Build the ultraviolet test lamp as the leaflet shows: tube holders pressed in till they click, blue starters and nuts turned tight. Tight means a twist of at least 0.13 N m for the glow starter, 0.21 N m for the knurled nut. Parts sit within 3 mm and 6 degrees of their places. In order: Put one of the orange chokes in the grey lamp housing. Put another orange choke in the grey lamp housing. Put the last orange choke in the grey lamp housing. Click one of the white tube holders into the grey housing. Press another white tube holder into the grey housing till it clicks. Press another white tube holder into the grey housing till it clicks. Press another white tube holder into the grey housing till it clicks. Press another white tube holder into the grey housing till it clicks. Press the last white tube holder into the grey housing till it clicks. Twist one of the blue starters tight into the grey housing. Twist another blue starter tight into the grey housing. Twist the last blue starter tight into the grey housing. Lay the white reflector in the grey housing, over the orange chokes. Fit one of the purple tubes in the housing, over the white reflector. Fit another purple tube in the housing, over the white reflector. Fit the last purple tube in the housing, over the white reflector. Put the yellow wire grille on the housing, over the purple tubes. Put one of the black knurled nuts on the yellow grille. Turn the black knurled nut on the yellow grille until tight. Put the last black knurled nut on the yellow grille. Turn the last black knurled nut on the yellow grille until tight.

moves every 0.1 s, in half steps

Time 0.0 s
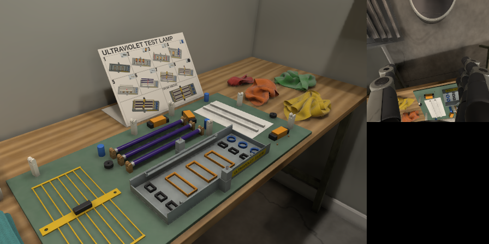C530 R635576383500600500410500457152t500408676i530590678m500590678r470590678e673492294

hold
R500496500
R500484500e500484500
R500470500e500468500
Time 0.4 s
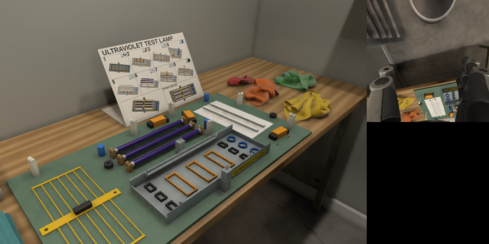C530 R635573383500600500410500457152t500408676i530590678m500590678r470590678e674491293

R500458500e500460500
R500450500e501460498
R500452500e501460498
R501460498e500460500
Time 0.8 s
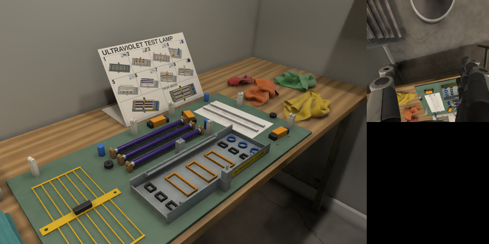C530 R635563383500600500410500457152t500408676i530590678m500590678r470590678e674482293

R500460500e500460500
R500460500e500460500
R500462500e500460500
R500460500e500460500
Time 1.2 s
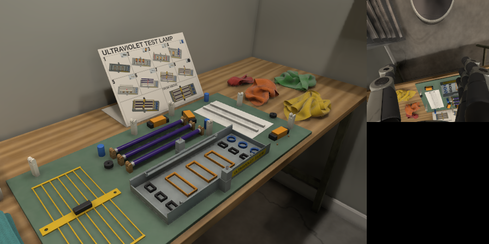C530 R635554383500600500410500457152t500408676i530590678m500590678r470590678e674473293

R500460500e500460500
R500466500e499460502
R500478500e499464502
hold
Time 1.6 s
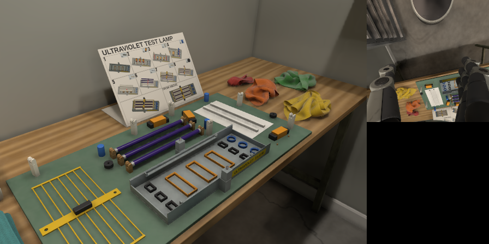C530 R635547383500600500410500457152t500408676i530590678m500590678r470590678e673464294

hold
hold
hold
hold
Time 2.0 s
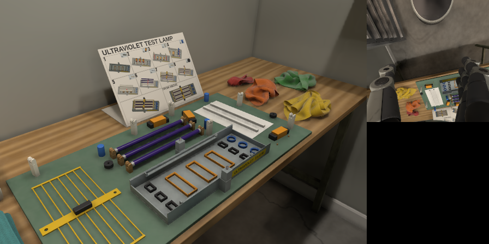C530 R635548383500600500410500457152t500408676i530590678m500590678r470590678e673464294

B500500502
B500500511
R500498500 B500500526
R498498499 B500500543
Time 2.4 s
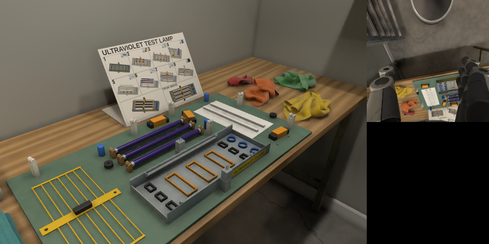C530 R628547380500600500412500452152t500408676i530590678m500590678r470590678e672464293

R497500498 B500500555
R497500498 B500500563
B500500565
B500500562
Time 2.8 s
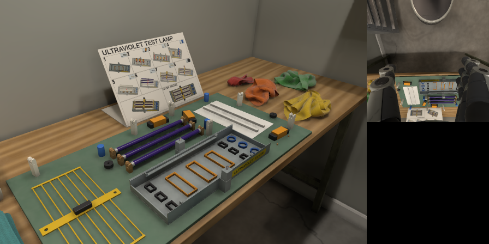C530 R604547366500600500423500436152t500408676i530590678m500590678r470590678e665464289

B500500553
B500500540
B500500523
R503500503 B501500508
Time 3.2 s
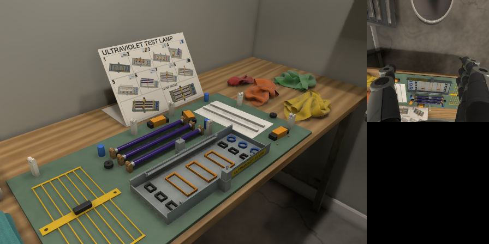C530 R593547356500600500430500428152t500408676i530590678m500590678r470590678e660464285

B507500501
B516500501
B525500504
R497502503 B533500506
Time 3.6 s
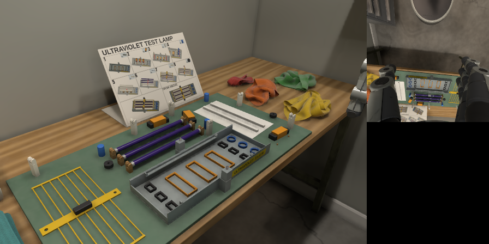C530 R586547361500600500431500428152t500408676i530590678m500590678r470590678e655464290

B541500507
B548500508
B555501510
B560501512
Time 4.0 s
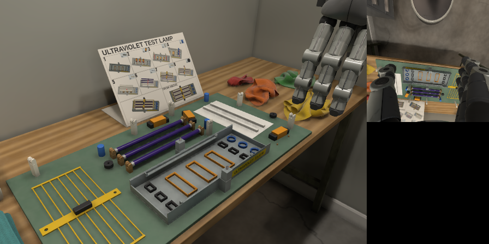C530 R567547374500600500433500426152t500408676i530590678m500590678r470590678e639464303

B563501510
B566501510
B568501511
B568501511
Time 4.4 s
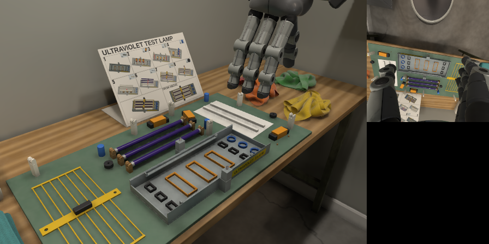C530 R544547388500600500435500424152t500408676i530590678m500590678r470590678e616464321

B567501511
B565501511
B560501510
B556500509
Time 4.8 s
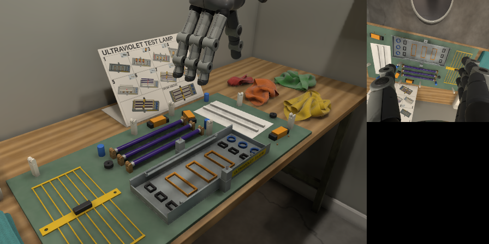C530 R516548404500600500438500421152t500408676i530590678m500590678r470590678e593464338

B550500508
B543500509
B535500507
B527500505
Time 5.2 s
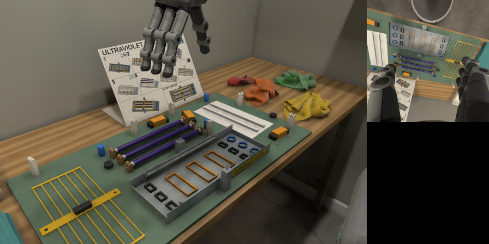C530 R501548412500600500440500420152t500408676i530590678m500590678r470590678e576464350

B518500503
B509500502
R503498498
hold
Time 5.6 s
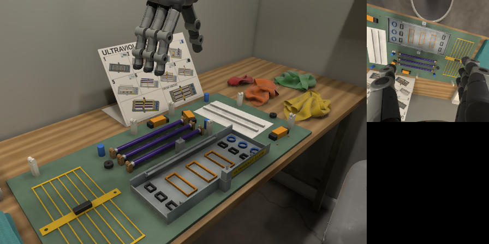C530 R496547414500600500440500420152t500408676i530590678m500590678r470590678e572464353

hold
hold
E497502
E478513
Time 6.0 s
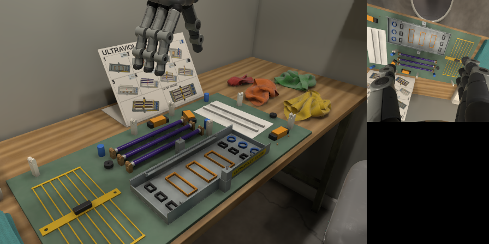C530 R496547414500600500440500420152t500408676i530590678m500590678r470590678e572464352

E449530
E419547
E405556
E412551
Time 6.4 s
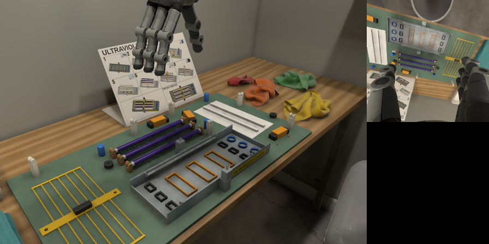C530 R496547414500600500440500420152t500408676i530590678m500590678r470590678e572464352

E440535
hold
hold
hold
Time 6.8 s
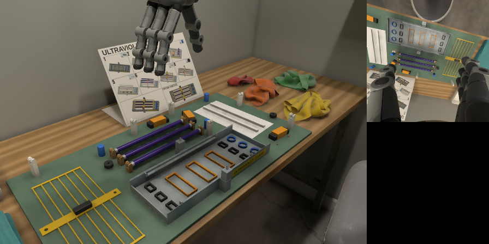C530 R496547414500600500440500420152t500408676i530590678m500590678r470590678e572464352

hold
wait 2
R497510510500508500500t500502500i500498500m500498500r500498500
R495522522500518500500t500511500i500489500m500489500r500489500
R490542542500530500500t500512500i500488500m500488500r500488500
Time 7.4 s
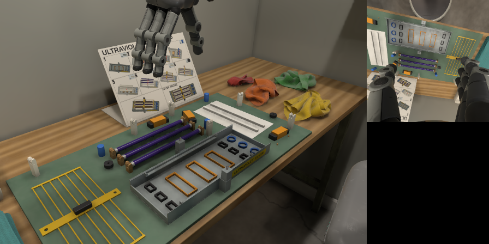C530 R496550416500600500435500424151t500411677i530586679m500586679r470586679e571465354

R485558560499542502500t500510499i500489499m500489499r500489499
R482572574499554502500t500508499i500490499m500490499r500490499
R480580582499560502500t500507500i500489500m500489500r500489500
R478584586501562503500t500506500i500488500m500488500r500488500
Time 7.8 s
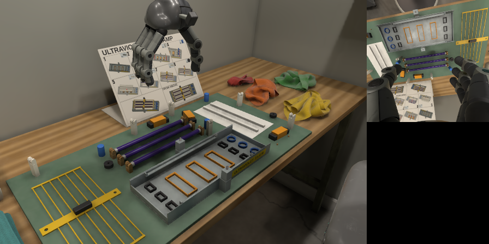C530 R493563429500600499414500449126t500423676i530572678m500572678r470572678e561471366

R478584586503562504500t500507500i500488500m500488500r500488500
R479582584502562505500t500508499i500488500m500488500r500488500
R479582584500562504500t500508499i500488500m500488500r500488500
R479584584501562503500t500509499i500488500m500488500r500488500
